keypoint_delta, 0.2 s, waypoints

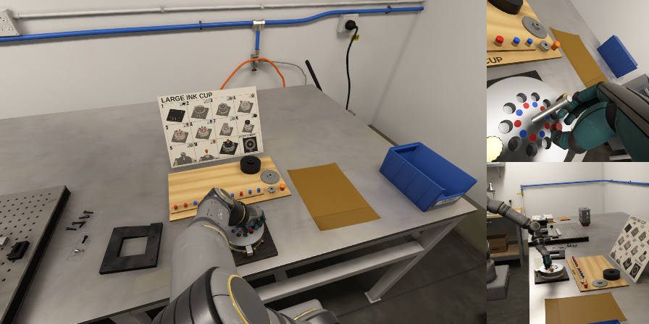R 23 587 388, 0 100 0, 85 0 53, 17, tips 13 24 104, 20 54 105, 6 54 105. Base. Camera 661, 0 65 76, 100 0 0

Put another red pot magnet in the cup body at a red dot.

R496464504497500498505500503t500498500i500502500m500502500 B500500500
